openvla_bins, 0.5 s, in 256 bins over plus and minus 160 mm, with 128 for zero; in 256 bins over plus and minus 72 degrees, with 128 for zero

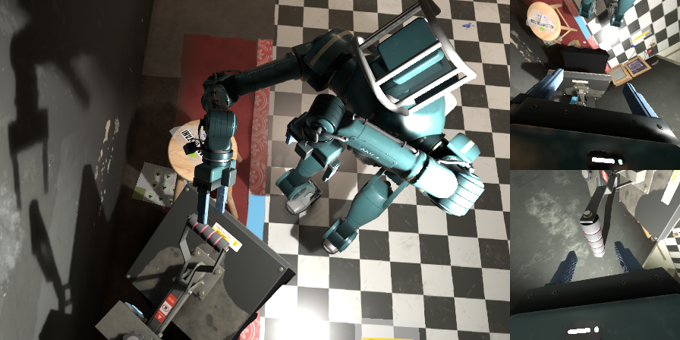R -100 98 1094, -12 95 30, 42 -23 88, 70. L 122 -29 1094, -5 37 93, 67 70 -24, 110. Camera 2289, 5 -37 -93

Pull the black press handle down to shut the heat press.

121 162 140 128 128 128 122 128 128 128 128 128 128 255
